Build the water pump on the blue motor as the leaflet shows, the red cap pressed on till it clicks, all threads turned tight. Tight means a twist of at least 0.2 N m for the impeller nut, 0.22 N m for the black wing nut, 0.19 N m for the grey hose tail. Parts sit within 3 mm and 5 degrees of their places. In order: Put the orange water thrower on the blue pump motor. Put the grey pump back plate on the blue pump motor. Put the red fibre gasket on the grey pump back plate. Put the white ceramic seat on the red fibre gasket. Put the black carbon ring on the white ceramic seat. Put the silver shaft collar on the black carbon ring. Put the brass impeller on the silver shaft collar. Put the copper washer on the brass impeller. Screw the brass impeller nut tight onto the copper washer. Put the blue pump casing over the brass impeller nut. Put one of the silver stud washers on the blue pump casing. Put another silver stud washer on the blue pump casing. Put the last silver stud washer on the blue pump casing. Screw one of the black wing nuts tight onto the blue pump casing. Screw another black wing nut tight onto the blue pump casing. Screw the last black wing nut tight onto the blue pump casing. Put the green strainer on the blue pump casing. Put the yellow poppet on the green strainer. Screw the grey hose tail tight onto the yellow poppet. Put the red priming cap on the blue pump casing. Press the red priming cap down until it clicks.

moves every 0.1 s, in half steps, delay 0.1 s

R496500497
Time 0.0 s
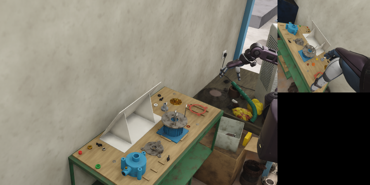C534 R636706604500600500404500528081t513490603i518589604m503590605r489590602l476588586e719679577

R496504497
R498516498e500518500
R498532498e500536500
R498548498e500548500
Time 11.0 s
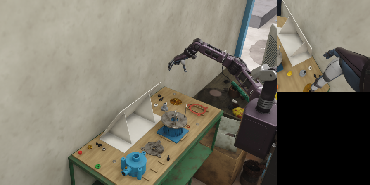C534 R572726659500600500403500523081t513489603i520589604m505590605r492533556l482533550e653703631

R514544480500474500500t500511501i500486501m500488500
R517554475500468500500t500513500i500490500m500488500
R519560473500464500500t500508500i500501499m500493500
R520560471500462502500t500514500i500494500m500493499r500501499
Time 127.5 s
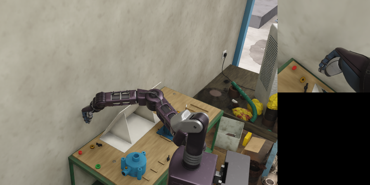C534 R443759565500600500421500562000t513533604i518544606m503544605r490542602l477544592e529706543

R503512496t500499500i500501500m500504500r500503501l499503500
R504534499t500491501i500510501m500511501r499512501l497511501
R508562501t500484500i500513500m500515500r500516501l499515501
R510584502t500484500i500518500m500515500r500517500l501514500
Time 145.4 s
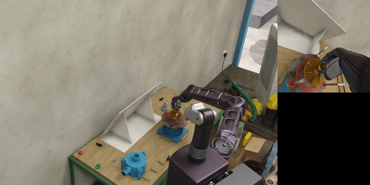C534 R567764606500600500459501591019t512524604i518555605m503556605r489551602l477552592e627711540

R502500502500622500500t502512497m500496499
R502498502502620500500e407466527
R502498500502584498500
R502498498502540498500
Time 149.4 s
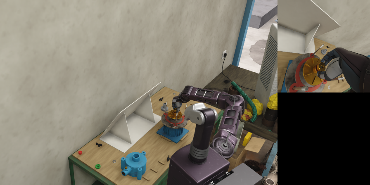C534 R568765606501600500463501593026t512520604i518559605m504559605r489554602l477556592e625709541

R496496497500406502500
R500498498500408502500
R502498498500404500500t501503499m500501500r500496500l500496500e463536522
R500498498500394500500t501508499i499498500m500499500
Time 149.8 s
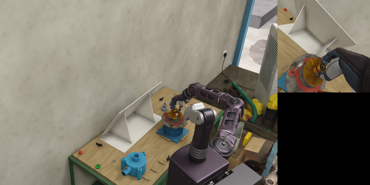C534 R568764606501600499415501552026t512520604i518559605m504559605r489559602l477561592e626713541

R497500495502426502500t501501500i499500500m500501500
R494500497502506502500t500504499i500497499m500499500r501498500l500498500
R498500498500576498500t500511497i500495499m500498500
R501496496502600498500t501515496i500494499m500497499r500499500
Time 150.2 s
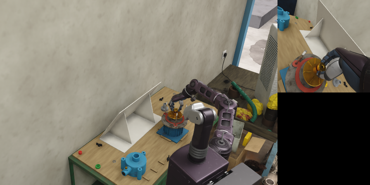C534 R568765607501600499405501530024t512521604i518557605m504558605r490555602l476557592e619718544

R497496495502598500500t502513497e539472479
R494498499502596502500i499491498m500497499r500499500l500499500
R494498499502596502500l500498500
R496498499502600500500t504512497m500498500r500499500
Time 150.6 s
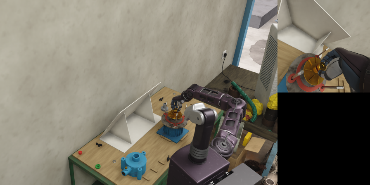C534 R568765606501600500444501583019t511524604i518557605m504556604r490554602l476556592e627713540

R496498501500610500500t505512497
R498498502500618500500
R498498502500622498500e415474529
R498498502502588498500t503508498i500496499e427466521
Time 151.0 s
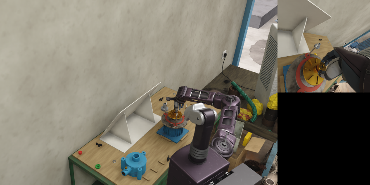C534 R568764606499600499516501599019t511524604i517556605m504555604r489553602l476554592e621711543

R498498502502502498500t500501500i500499500m500501500
R500498500500426500500t500498500i500502500m500502500r500502500l500502500
R502498498498386500500i500503500m500502500r500503500l500503500e574510473
R503498496500382500500
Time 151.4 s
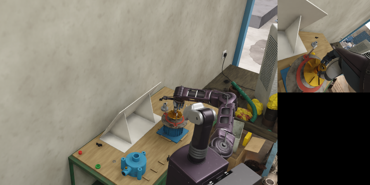C534 R567764607500600500509500600024t511521604i517557605m503557604r489554602l476555592e618708544

R499498496500390500500i500501500m500499500r500501500l500501500
R499500496500400500500i500499500m500499500
R500500498500404500500t501499500i500499500r500504500l500504500
R500498498500406500500m500501500l500505500
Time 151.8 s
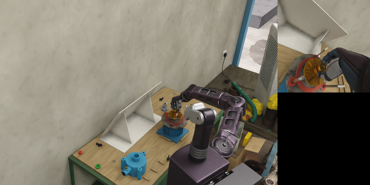C534 R567765606501600499439501579024t511521604i517558605m503557604r489556602l476557592e627711540

R500498498500404500500t502500500i500498500m500500501r500497500l501498500
R498498498500396500500t502506499r500497500l501497500
R496498497502410502500t502512498i500496499m500498500r500496500l500495500
R497498495502482502500t501514497i500494499m500497499r500498500
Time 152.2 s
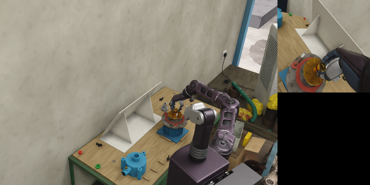C534 R568764606501600499403501524022t513523604i517558605m503557605r489555602l477557592e621715543

R499498496502560498500
R499498496500598498500t500514496i500494498m500497499r500498500l500498500
R496498497502600500500i500492498r500498500
R494500499502596500500t503512497i499491498m500496499r500498500
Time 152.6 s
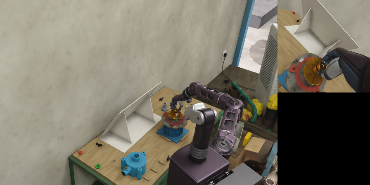C534 R568764606501600499418501557019t511525604i518557605m503556605r489553602l476554592e625715542

R494498499502596500500t504512497
R496498499502598502500m500497499
R496500499502606500500
R498498502502616500500
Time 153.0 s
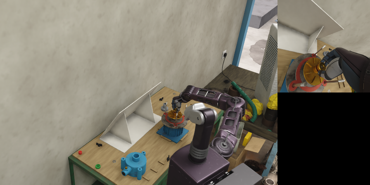C534 R568764606500600499471501596018t511524604i518556605m503555605r489552602l477554592e626712541

R498500502500620500500e421482530
R498500502500608498500t504510498i500495499m500499500e414468525
R498498502500530498500t501504499i500498500e468472506
R498498502500444498500t500499500i500501500m500501500r500501500l500501500
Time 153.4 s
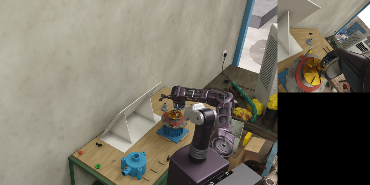C534 R567764606500600500542500591019t510524604i518556605m503555605r489551602l477554592e613708545

R502500498500392500500t501498500i500504500m500503500r500504500l500504500
R503500496500382500500r500503500e572518473
R501498496500388500500i500501500r500502500l500502500
R498498498500398500500
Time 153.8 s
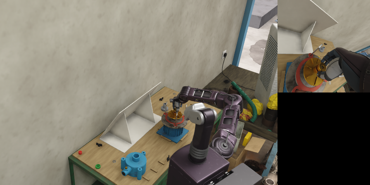C534 R567765606500600499475501597026t511520604i518560605m503558605r489555602l476557592e623708542

R498498498500404500500t500499500r500503500l500502500
R498498498500408502500t500499500r500505500l500504500
R500496498502408502500t502503500i500496500m501497500r500499500l500499500e481536515
R500498498500400500500t502505500i500498500m501499500r500496500l500496499
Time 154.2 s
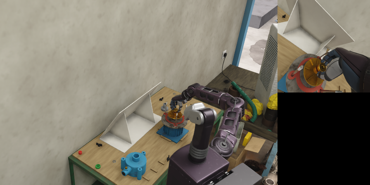C534 R567764606501600499421501561026t511520604i518558605m503558605r489558602l476560592e626712541

R499500496500394500500t502510498i500496499m500498499r500497500l501497499
R497500495502448500500t501513496i500494498m500498499r500497500l501497500
R496500497502532500500t501513496i500492498
R499498496502590498500i500495499l500499500
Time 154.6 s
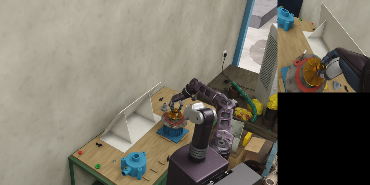C534 R568765607501600500402501519020t513523604i518556605m503555604r489553602l477555592e617718545

R499498496502600500500
R496498497502598502500i499492498m500497499r500499500l500499500
R494498499502596502500e512474492
R494498499502596500500
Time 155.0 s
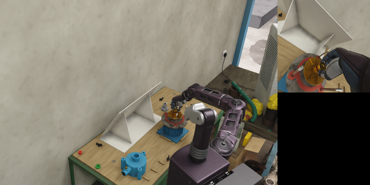C534 R568765606501600500436501576019t511525604i518557605m503555604r489552602l477554592e627715540

R496498499500602500500
R498498502500612500500t504513497
R498498502502620500500
R498500502502622498500e409474530
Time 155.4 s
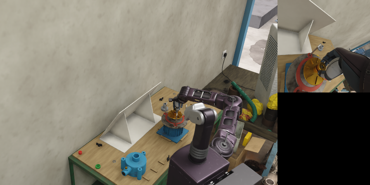C534 R568765606500600499502501600019t511524604i518556605m503555604r489552602l477553592e623711542

R498498502500594498500e419470521
R500496502500548498500
Rt506514496i499494498
R502498500500502498500
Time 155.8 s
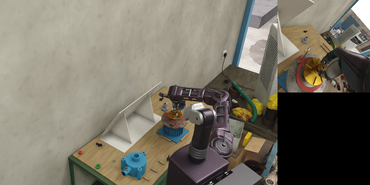C534 R567765606499600500551500586019t510524604i518556605m503555604r489552602l477553592e610707546

hold
hold
R498500500500500500500
hold
hold
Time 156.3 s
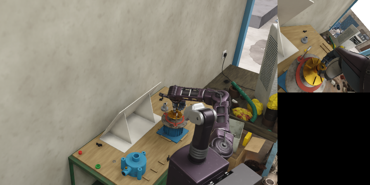C534 R567765606500600500552500586019t512524604i517556605m503555604r489552602l477553592e609707546

hold
R498498500498454500500t504511497i500495499m500499500
R500498502498408500500t501504499i500498500
R500498500500382500500t500499500i500501500m500501500r500501500l500501500e585512471
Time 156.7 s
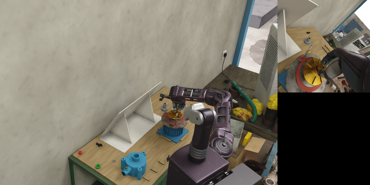C534 R567765606500600500535500594019t512524604i517557605m503555604r489552602l477553592e612707546

R498498500500380500500t499497500i500502500m500503500r500503500l500503500
R496500497500386500500i500502500
R498500498500394500500
R502498498502402500500i500499500m500499500
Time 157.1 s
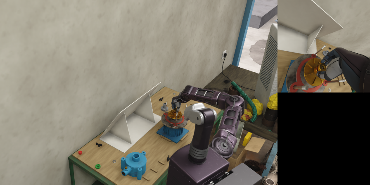C534 R567765606501600499458501591026t512520604i517559605m503558604r489554602l477556592e625710541

R502496498502406502500m500499500
R500496498500406502500t501504500i501496500m500497501
R498498498500400500500t501505500i501499500m500501501r500499500l500499500
R498498498500394500500t501509498i500496499m501500500
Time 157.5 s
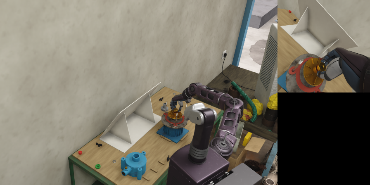C534 R568764606501600499412501547023t512521605i518557605m503556605r489555602l477556592e625714541

R496500497502454500500t501514496i500494498m500499499
R496500497502540500500m500498499
R499498496502592498500t500514496i500494499m500497499r500498500l500498500
R497498495502602500500
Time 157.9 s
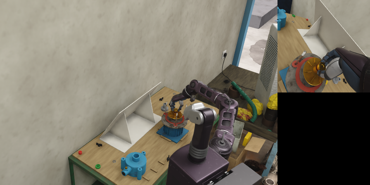C534 R568765607501600500407501536019t512524604i518557605m503555604r489554602l477555592e620717544

R494498497502598502500t502512497i499492498
R494498499502598502500t503512497m500497499
R496498499502596502500t504512497
R496498499500602500500
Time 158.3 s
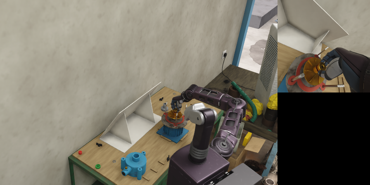C534 R568765606500600500450501587019t510524604i518556605m503555604r489552602l477554592e628713540

R498498502500612500500
R498500502500620498500
R498500502502620498500t504512497i499494499m500499500e407466529
R498498502502558498500t502506499i500497500
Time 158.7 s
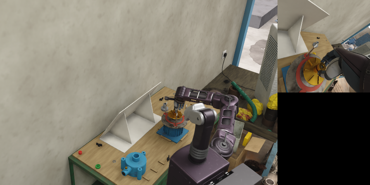C534 R568765606499600499524501597019t511524604i518556605m503555604r489552602l477554592e619711544

R500496502502468498500t500499500i500501500m500501500e518480491
R500500500498402500500t501498500i500503500m500502500r500503500l500503500
R503500496498380500500m500502500
R501498496500384500500i500501500
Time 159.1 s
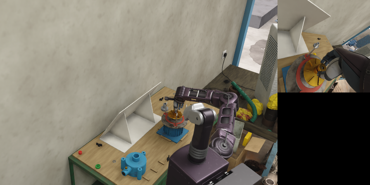C534 R567765607500600499501501600024t511521605i518558605m503557605r489553602l477555592e619707543

R499498496502394500500i500499500
R498498498500400500500
R500498498500404500500
R500498498500406500500t501501500
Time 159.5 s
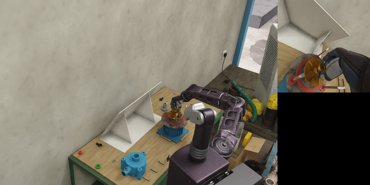C534 R567765606501600499434501575024t511521604i518558605m503558605r489555602l477556592e627711540

R500498498502400500500t502504499i500499500r500498500l500498500e461536523
R498498498500390500500t502510498i500496499m500498500
R499500496500438502500t502514496i500493498m501497499
R496500497502520502500i500492498
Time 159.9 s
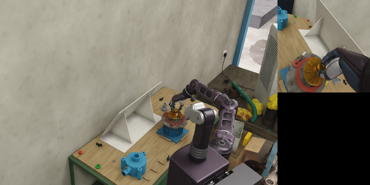C534 R568765606501600500401501517021t513524604i518557605m503557605r489553602l477555592e619717544

R499498496502584498500t500513497i500494499
R499498496502600500500m500499500
R496498497502598500500t502512497i499492498m500497499r500499500l500499500
R494500499502598500500t504511497i499491498
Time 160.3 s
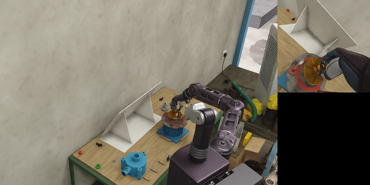C534 R568765606501600500422501563019t511525604i518557605m504556605r489553602l477555592e626716541

R494500501502600502500t504512497
R496500501502606502500
R496500501500614500500e451482521
R498500502500620498500e430474527
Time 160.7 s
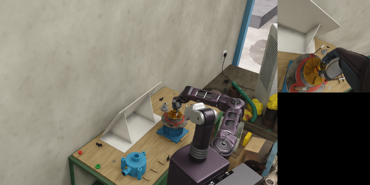C534 R568765606500600500481500598019t511524604i518556605m504555604r489552602l477554592e626714541

R498500502500622498500i499493498m500498500e407462529
R500500502502566498500t502506499i500497499m500499500e444466514
R500498502500476498500t501500500i500501500m500501500
R500500500498408500500t501498500i500503500m500502500r500503500l500503500e565504478
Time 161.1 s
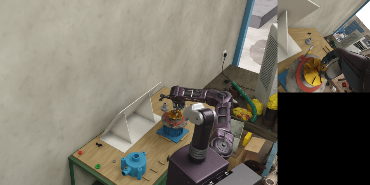C534 R567765607500600501539499592020t510523604i518556605m504555605r489552602l477554592e612707545

R502500498498382500500i500503500m500502500
R501500496500384500500m500502500
R499498496500392500500m500500499
R499498496500400502500
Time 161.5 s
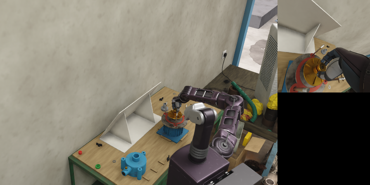C534 R567765606501600500464501593025t511520604i518559605m504558605r489555602l477556592e625710541

R500498498500404502500t500499500m500499500r500501500l500501500
R500498498500406502500t500499500r500504500l500504500
R500498498500400500500t502503500i500496500m500498501r500500499l501500500e461536521
R498498498500390500500t502507499i500498500m500501501r500499500l500499500
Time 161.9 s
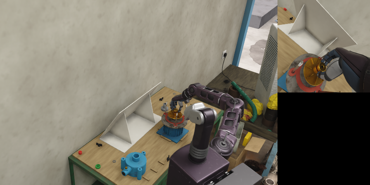C534 R568765606501600499415501552025t511520604i518559605m504557604r489557602l477559592e626714541

R497500495502430502500t502512498i500495499m500499500
R496500497502514500500t502514496i499493498m500498499r500498500l500497500
R499498496502580498500r500498500l500498500
R499498496502602500500t501514496r500498500l500498500
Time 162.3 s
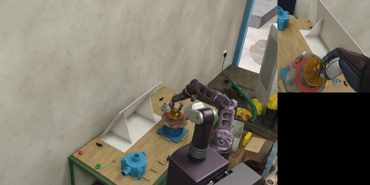C534 R568765607501600499405501531019t512524604i518557605m504556604r489555602l477556592e619718544

R496498497502598502500i500493499m500498500
R494498499502598500500t503512497i500492498r500499500
R494498501502600500500
R496498501502604500500t504512497m500498499
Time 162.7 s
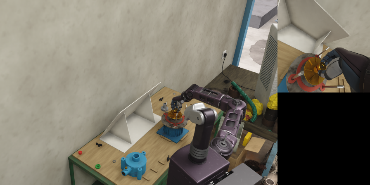C534 R568765606501600499446501584019t511525604i518557605m503556605r489553602l477555592e628715540

R496498501502612500500e456484520
R498500502502618498500e432478528
R498500502500622498500e409464530
R498498502500572498500t502507499i500497500m500499500e436462516
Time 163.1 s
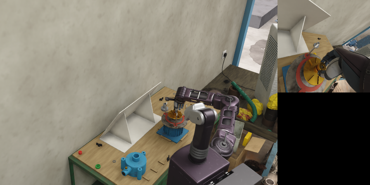C534 R568765606500600500520500598019t511524604i518556605m503555604r489553602l477555592e620712543

R500498502502484498500t500501500i500501500m500500501
R500498500500412500500t501498500i500502500m500502500r500502500l500502500
R502498498500384500500i500503500m500502500r500503500l500503500e577512472
R501498496500384500500
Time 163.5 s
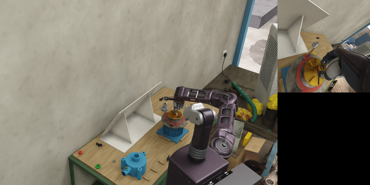C534 R567765607500600499505501600023t511521605i518558605m503557605r489554602l477556592e618708544

R499498496500392500500i500499500
R498498498500398500500
R500498498502404500500t500499500i500499500r500504500l500504500
R500498500502406500500
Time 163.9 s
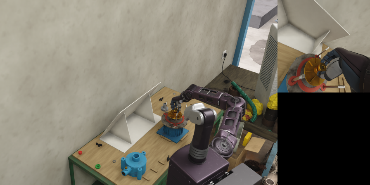C534 R567765606501600499436501577024t511521604i518558605m503558605r489556602l477558592e627711540

R500498500500402500500t502502500r500496500l500496500e464534520
R498498498500392500500t502508499i500498500m500499500r500497500l500497500
R499500496500422502500t502513497i500495499m500497499
R496500497502504502500t501514496i499493498r500498500l500498500
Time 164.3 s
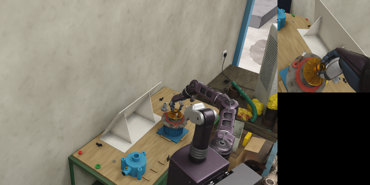C534 R568765606501600500402501520022t513523604i518558605m503557605r489555602l477557592e620717544

R498498498500574498500
R499498496502602498500m500498500r500497500l500497500
R496498497502602500500i500493499
R494498499502598502500t503511497i500492498
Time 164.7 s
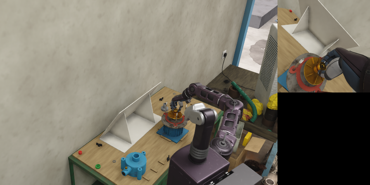C534 R568765606502600499421502561019t511525604i517557605m503556604r489553602l476554592e625716542

R494498499502598502500
R496498499502604500500t504512497
R496498501502612500500
R498498502502620500500e436482527
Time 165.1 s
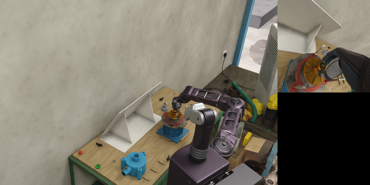C534 R568765606500600499477501597019t511524604i518557605m503555605r489552602l476554592e626713541

R498500502500622498500e411468530
R498498502500602498500e412462524
R498496502500558498500
hold
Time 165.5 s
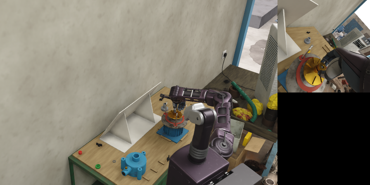C534 R567765606500600500549500587019t510524604i518556605m503555605r489552602l476554592e612708546

Rt506514496i499495499
hold
R498500500500500500500
Ri500494499
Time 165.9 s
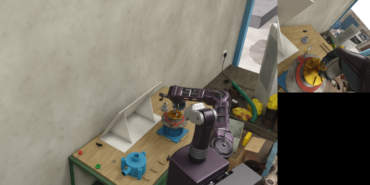C534 R567765606500600500552500586019t511524604i517556605m503555605r489552602l476554592e609707546

hold
Rt505513496
Rt505512497
R498498500500468498500t502505499i500498500m500499500e524494492
R500498502498422498500t500499500i500501500m500501500
